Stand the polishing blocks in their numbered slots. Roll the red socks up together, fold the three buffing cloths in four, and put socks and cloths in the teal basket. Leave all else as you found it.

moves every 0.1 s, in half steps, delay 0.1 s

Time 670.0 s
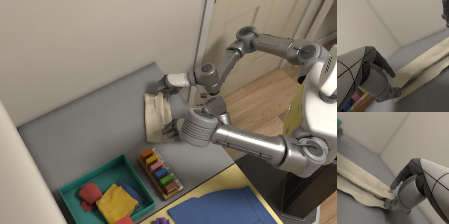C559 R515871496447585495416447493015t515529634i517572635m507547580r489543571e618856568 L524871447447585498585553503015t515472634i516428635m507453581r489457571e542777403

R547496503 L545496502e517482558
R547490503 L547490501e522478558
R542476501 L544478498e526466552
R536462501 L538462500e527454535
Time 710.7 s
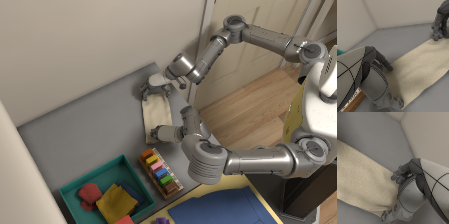C559 R509874495503600497400503493082t511502633i525600636m507601636r488600631e596832562 L517874445491596525599511494049t511494633i516406635m507453580r489457571e546769368

R508506499t500499500i500501500r500501500 Lt500499501
R508506499t499496500i500505500m500505500r500504500
R508506499t499495500i500505500m500507500r500505500 L500502500500500500500
R508504499m500507500 L497502499499502490500
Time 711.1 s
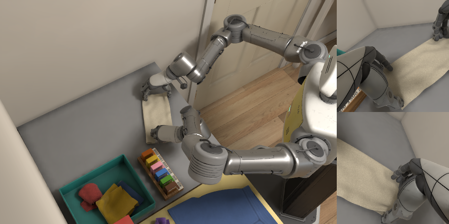C559 R511874495503600497400503493089t510499634i525604636m506605636r488604631e596832563 L517874445491596525599511494048t511493634i516406635m507453580r489457571e546769368

R504500501i500502500 L497498499497506480500
R503498501499500498500m500504500 L496494499497508473500t500500499
R503496501t500499500r501501500 L496488501497506473500
R504492501m500501500 L497480503
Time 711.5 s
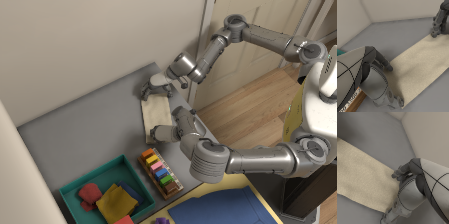C559 R511874495504600497400504493099t509495634i525608636m507611635r488608631e597832563 L517874445504597523600499491047t511493634i516406635m507453580r489457571e547765368

R504486501500500500500r500501500 L501472504497500499500
R506476500m500498500e497484503 L506464506493494511500
R508468499501500502500m500497500e498478507 L508458510489490518500
R518458504501500508500 L506454519484484520500
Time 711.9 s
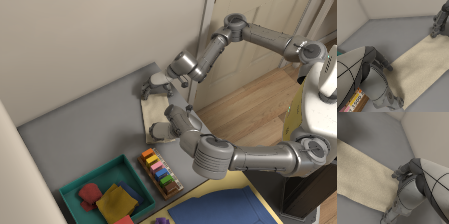C559 R512872496504600497400504493100t509494634i525608636m507611635r489609631e597831564 L516869445507598521599495491047t512493633i516406635m507453580r489457571e549760369

R528452509501500516500 L506452523481480519500e507462578
R542452518503500520500 L506452530480474517500
R549456521503500522500 L505456532482472516500
R547466522501500523500 L505466532483472512500
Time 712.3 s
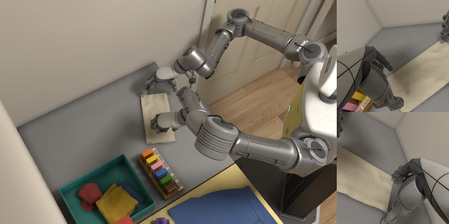C559 R516863497494600498400494494099t509494634i525608636m507609635r488609631e601828569 L517860449492599509600507505047t512493633i516406635m507453580r489457571e551752383

R542476519500500519500 L503474528484474510500
R527488512499500511500 L503484516489484506500
R511494502499500504500 L502492506
hold
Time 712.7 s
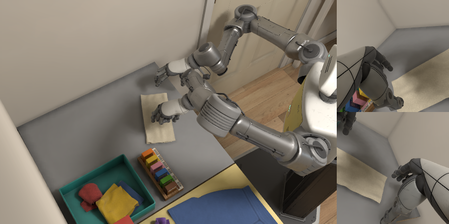C559 R524858502481598498402481494099t509494634i525608636m507609635r488609631e609830576 L517854455484599497597516520047t512493633i516406635m507453580r489457571e553750397

L501500496500500500500
L501500497
hold
hold
